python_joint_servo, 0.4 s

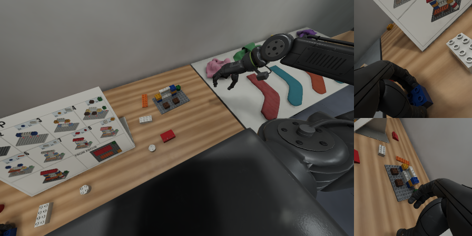R joints 67 108 -71 126 110 -49 -28, 360 -372 193, 0 0 -100, 77 64 0, 44, tips 13 10 104, 20 67 105, 5 67 105, -8 34 56, -18 33 50. L joints 101 131 -125 109 91 -33 -28, 239 550 20, 0 0 -100, -100 0 0, 28, tips 12 -18 105, 20 -59 106, 5 -59 106, -8 -34 56, -18 -32 50. Torso joints 665. Base. Camera 110 -30 559, 45 -23 -86, -45 -90 0
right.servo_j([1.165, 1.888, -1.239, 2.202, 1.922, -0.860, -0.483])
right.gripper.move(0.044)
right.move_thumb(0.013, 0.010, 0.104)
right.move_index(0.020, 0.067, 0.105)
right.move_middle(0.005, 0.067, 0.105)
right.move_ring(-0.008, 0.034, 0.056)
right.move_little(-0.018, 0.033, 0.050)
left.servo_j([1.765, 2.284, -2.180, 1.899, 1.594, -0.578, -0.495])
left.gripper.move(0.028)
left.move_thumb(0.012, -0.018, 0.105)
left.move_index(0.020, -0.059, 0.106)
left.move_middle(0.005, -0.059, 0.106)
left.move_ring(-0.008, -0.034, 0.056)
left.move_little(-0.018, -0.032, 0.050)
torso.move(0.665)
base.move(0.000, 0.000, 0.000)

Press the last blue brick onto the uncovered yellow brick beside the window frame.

right.move_index(0.020, 0.068, 0.105)
right.move_middle(0.005, 0.068, 0.105)
right.move_little(-0.017, 0.033, 0.050)
left.servo_j([1.755, 2.290, -2.158, 1.909, 1.597, -0.591, -0.491])
left.gripper.move(0.012)
left.move_thumb(0.015, -0.043, 0.097)
left.move_index(0.019, -0.047, 0.102)
left.move_middle(0.005, -0.049, 0.101)
left.move_ring(-0.008, -0.034, 0.053)
left.move_little(-0.017, -0.033, 0.048)
